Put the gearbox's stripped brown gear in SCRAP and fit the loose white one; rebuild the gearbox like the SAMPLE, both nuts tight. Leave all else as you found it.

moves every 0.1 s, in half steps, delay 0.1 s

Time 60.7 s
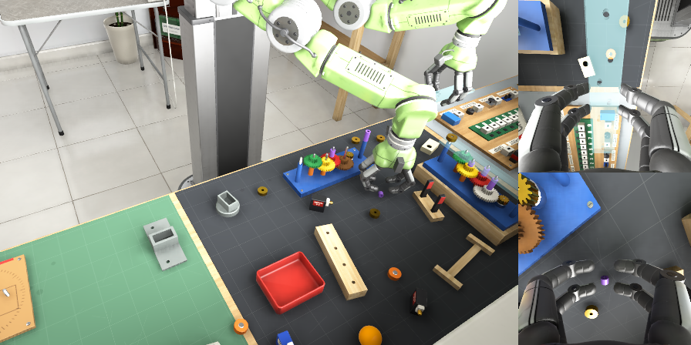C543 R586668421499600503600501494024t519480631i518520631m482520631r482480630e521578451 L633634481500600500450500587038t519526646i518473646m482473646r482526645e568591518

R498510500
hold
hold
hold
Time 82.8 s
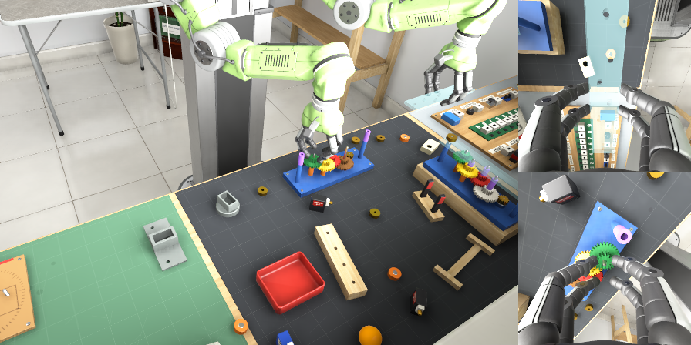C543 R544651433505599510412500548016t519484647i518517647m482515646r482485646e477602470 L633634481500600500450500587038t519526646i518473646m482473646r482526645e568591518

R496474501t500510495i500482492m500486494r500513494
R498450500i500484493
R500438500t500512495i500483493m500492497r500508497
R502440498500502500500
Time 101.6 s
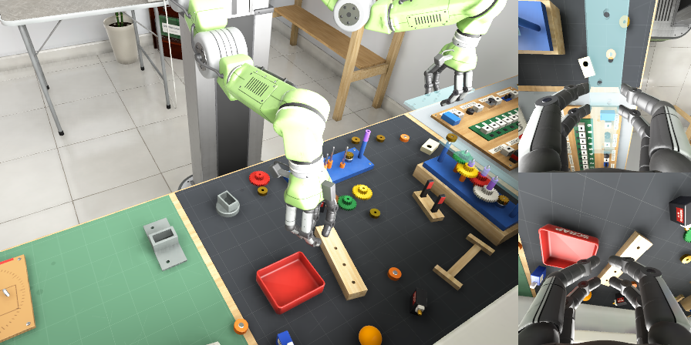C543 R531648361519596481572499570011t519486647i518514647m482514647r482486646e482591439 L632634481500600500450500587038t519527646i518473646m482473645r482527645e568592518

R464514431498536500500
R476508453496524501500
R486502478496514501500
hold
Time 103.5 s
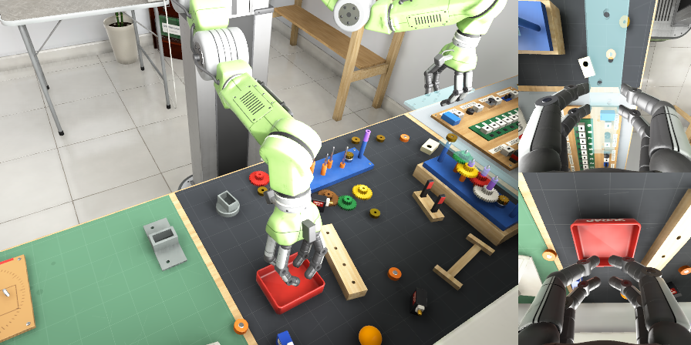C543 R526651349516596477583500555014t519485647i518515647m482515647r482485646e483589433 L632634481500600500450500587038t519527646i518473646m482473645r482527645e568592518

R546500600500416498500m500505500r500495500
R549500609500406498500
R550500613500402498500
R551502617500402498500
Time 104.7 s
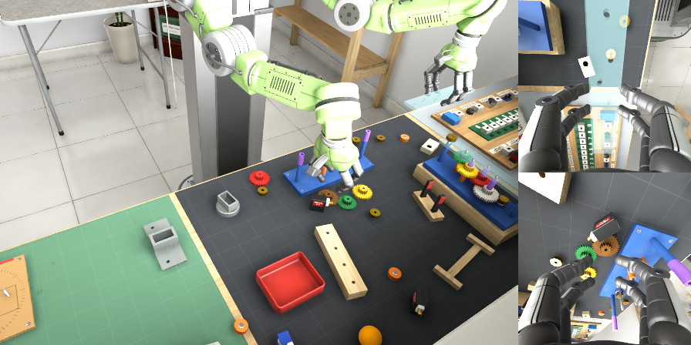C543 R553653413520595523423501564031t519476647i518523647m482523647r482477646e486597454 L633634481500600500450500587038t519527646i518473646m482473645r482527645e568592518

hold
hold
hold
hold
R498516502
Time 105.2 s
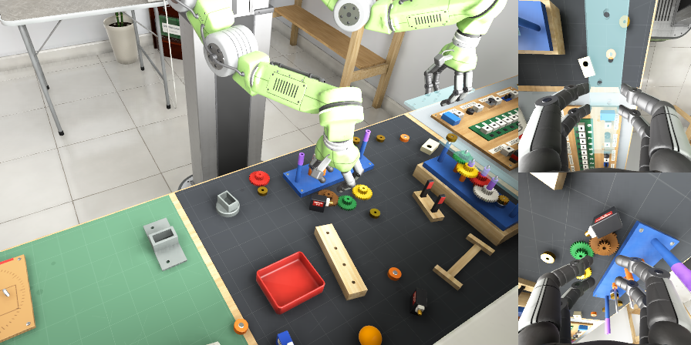C543 R553655414518595525420500560031t519476647i518523647m482523647r482477646e487597454 L633634481500600500450500587038t519527646i518473646m482473645r482527645e568592518

R498532502 Lt500477492m500534486r500466485
R498538502
R498532500t500503500i500497500m500497500r500503500
R498522500500500498500t500505500i500495500m500495500r500505500
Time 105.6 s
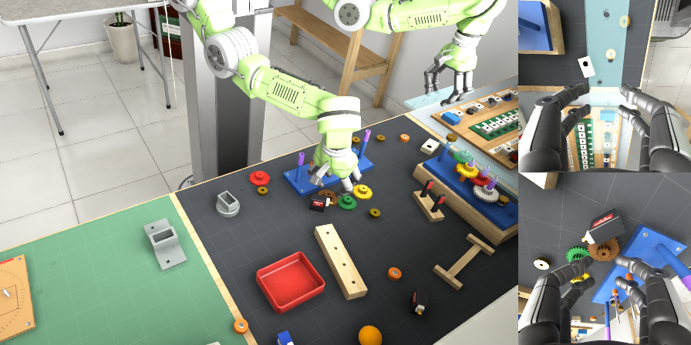C543 R553661415518595525420500560031t519476647i518523647m482523647r482477646e487598454 L633634481500600500450500587038t519527646i518473646m482473645r482527645e568592518

R498510500t500505500i500495500m500495500
Rt500505500i500495500m500495500r500505500
R498500502t500505500i500495500m500495500r500505500
Rt500502500i500498500m500498500r500502500
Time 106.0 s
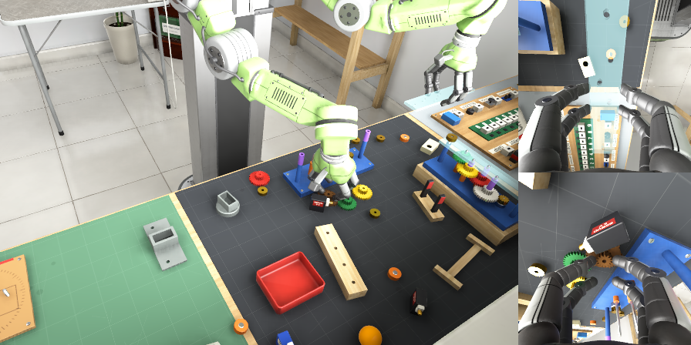C543 R553664415519595525420500560020t519482647i518518647m482518647r482481646e487599454 L633634481500600500450500587038t519527646i518473646m482473645r482527645e568592518

Rt500504499i500494498m500494498r500506498
R498494500t500508497i500488496m500489496r500511496
R498474500t500511495i500483493m500485493r500515493
R498450500m500489495r500511495
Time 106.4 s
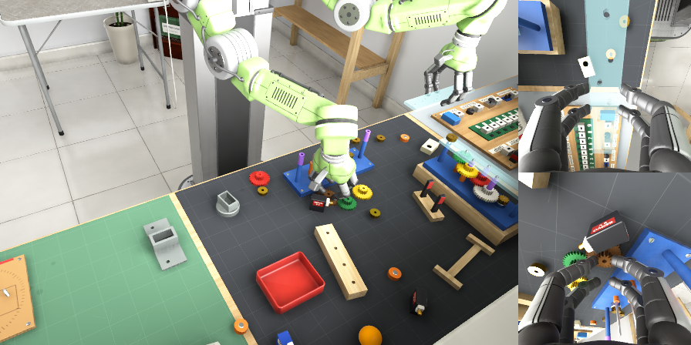C543 R553663415519595525420500560014t519485646i518515646m482509644r482491644e487598454 L633634481499600500450500587038t519527646i518473646m482473645r482527645e568592518

R496430499500502500500t500512495i500483493m500492497r500508497
R494422491500508500500r500507498e501486494
R487442472502526500500e496490489
R479468449502544500500e491494485
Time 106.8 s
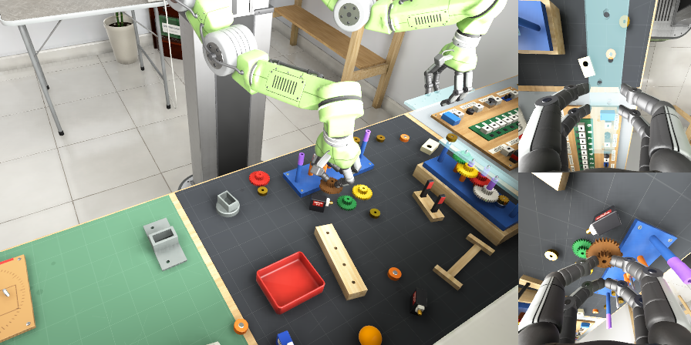C543 R553649413521595523423501564013t519485646i518515646m482506643r482494643e486596453 L633634481499600500450500587038t519527646i518473646m482473645r482527645e568592518

R469490424502564502500e485498482
R462502407500580502500
R456508398500588500500
R455506394500590498500
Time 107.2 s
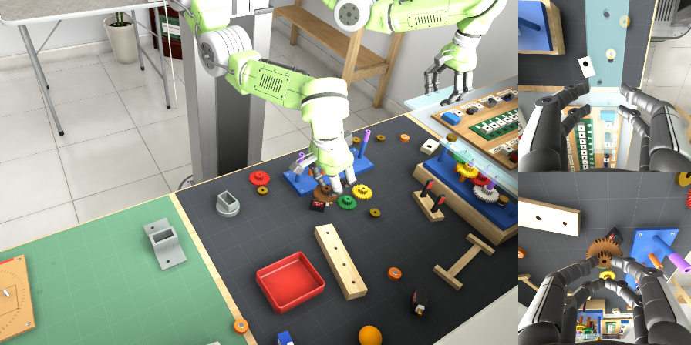C543 R548647398528595514457499590013t519485646i518515646m482506643r482494643e483596451 L633634481499600500450500587038t519527646i518473646m482473645r482527645e568592518

R453506394498590500500
R452508397498592502500
R449508395498592500500
R450506397498590500500
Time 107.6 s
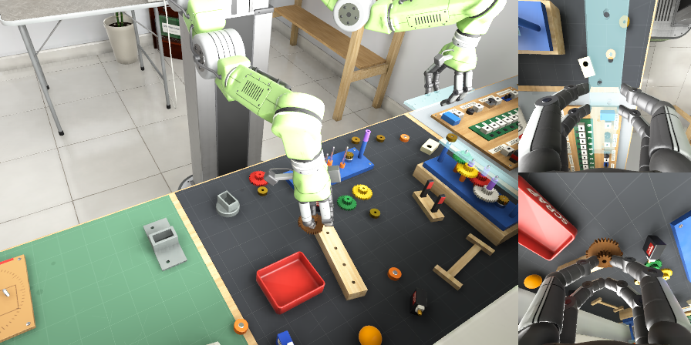C543 R538649375530595494522499597013t519485646i518515646m482506643r482494643e481595445 L632634481500600500450500587038t519527646i518473646m482473645r482527645e568592518

R451506403498586500500
R454504413496578501500
R464504435496558501500
R476502457498540500500
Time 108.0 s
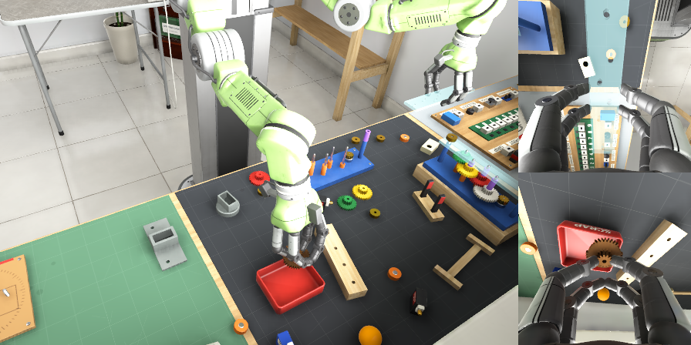C543 R528651353521595478575499566013t519485646i518515646m482506643r482494643e481591437 L632634481500600500450500587038t519527646i518473646m482473645r482527645e568592518

R488500480498520500500
R495498495498506502500
hold
hold
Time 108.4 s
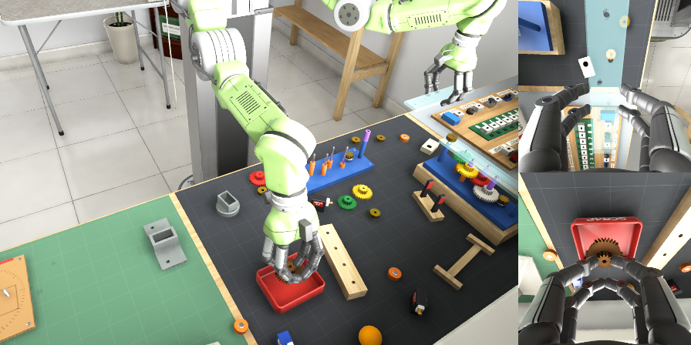C543 R525651347516595474586499551013t519485646i518515646m482506643r482494643e482589434 L632634481500600500450500587038t519527646i518473646m482473645r482527645e568592518

R498498502
hold
hold
R501522506
R502544510500502500500
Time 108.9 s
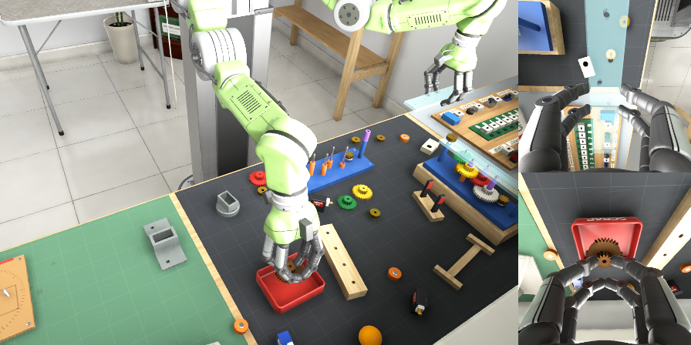C543 R525653347516595473586500551013t519485646i518515646m482506643r482494643e482590434 L632634481500600500450500587038t519527646i518473646m482473645r482527645e568592518

R499552508
R499546504t500508497i500487495m500495498r500505498
R498530502t500503499i500496499m500498499r500502499
R498514502t500499500i500501500m500501500r500499500
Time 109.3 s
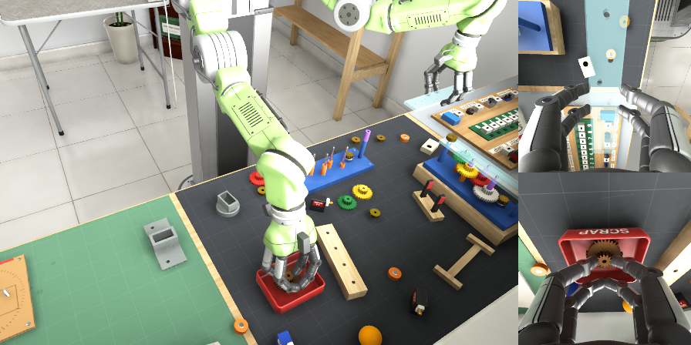C543 R525662348515595474587500550014t519485646i518515646m482506643r482494643e482591434 L632634481500600500450500587038t519527646i518473646m482473645r482527645e568592518

Rt500499500i500501500m500501500r500499500
Rt500498500i500502500m500502500r500498500
Rt500498500i500502500m500502500r500498500
Rt500494500i500506500m500508501r500492501
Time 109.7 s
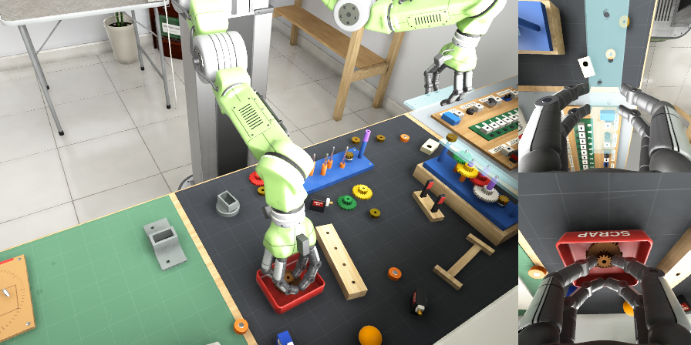C543 R525663348515595473587500550017t519483646i518517646m482508643r482492643e483591434 L632634481500600500450500587038t519527646i518473646m482473645r482527645e568592518

Rt500493500i500508500m500511502r500489502
Rt500492500i500508500m500511502r500489502
R498496500t500494501i500507501m500508502r500492502
R496476503500498498500t500495501i500506501m500506501r500495501
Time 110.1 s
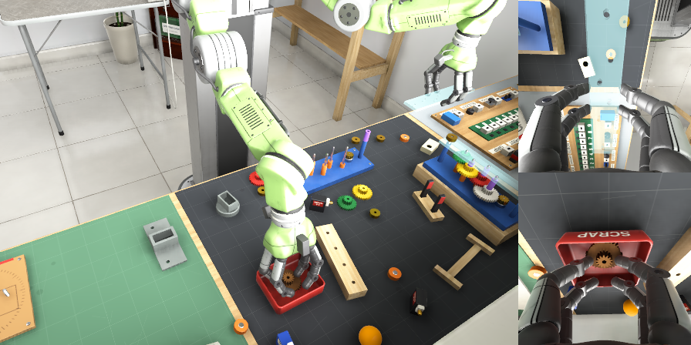C543 R525663348515595473587500550031t519476646i518523646m482519645r482481645e483591434 L632634481500600500450500587038t519527646i518473646m482473645r482527645e568592518

R492454503500492500500t500501501i500503501r500497501
R478448514502470502500t500503500i500498500
R462450525505446503500
R445454534505424505500i500497500r500499500
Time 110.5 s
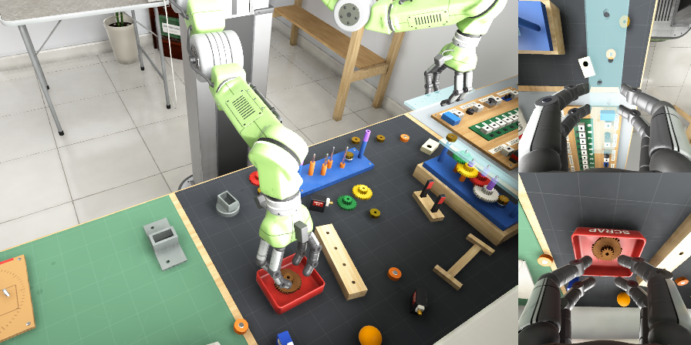C543 R522655350519595477578500563034t519476647i518526647m482523646r482478646e480591436 L633634481499600500450500587038t519527646i518473646m482473645r482527645e568592518

R434456540505410507500
R429458545506404509500
R429458545504404510500
R429458545504404510500e480496499
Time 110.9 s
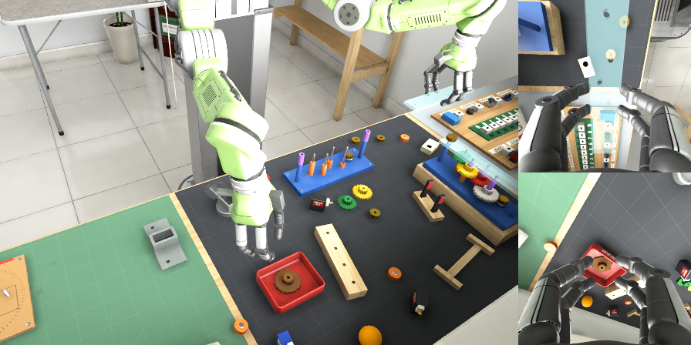C543 R508645359523597493523501597032t519476647i518524647m482523646r482477646e473592438 L632634481500600500450500587038t519527646i518473646m482473645r482527645e568592518

R429460547502408512500e484496501
R436466540500420510500e486496502
R449474531499438508500
R471486519501464504500
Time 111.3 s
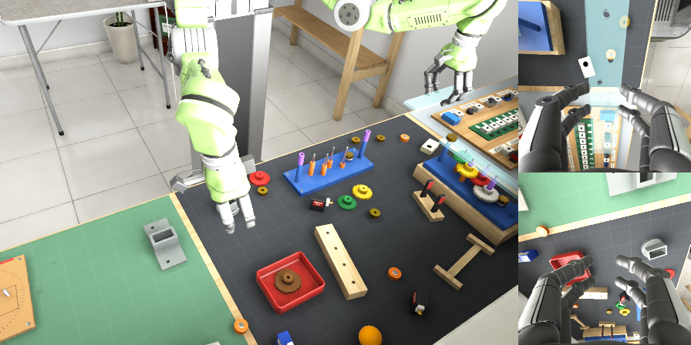C543 R494638368516599505462502593031t519476647i518524647m482523646r482477646e469591439 L632634481499600500450500587038t519527646i518473646m482473645r482527645e568592518

R487494506502486502500
hold
hold
hold
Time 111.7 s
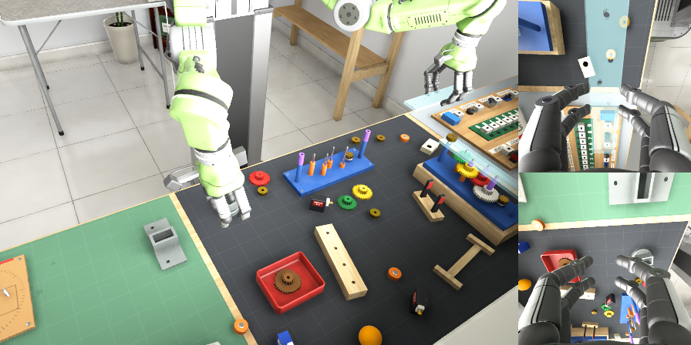C543 R492637370514599507453500588031t519476647i518524647m482523646r482477646e468591440 L632634481500600500450500587038t519527646i518473646m482473645r482527645e568592518

hold
B500499500
B500495500
B500489500
B500483500
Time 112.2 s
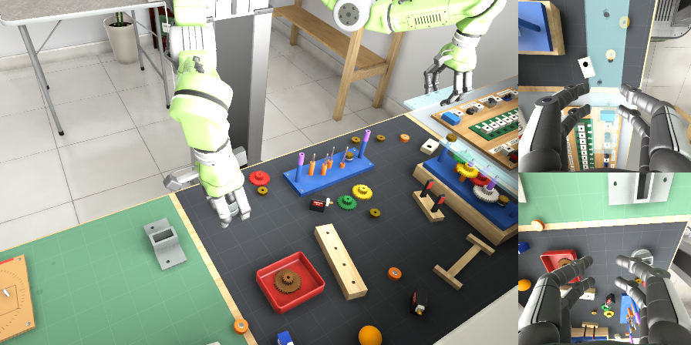C543 R491636370514599507453500588031t519476647i518524647m482523646r482477646e467591438 L632634480499600500450500587038t519527646i518473646m482473645r482527645e566592517

B500478500
B500472500
B500467500
B500462500
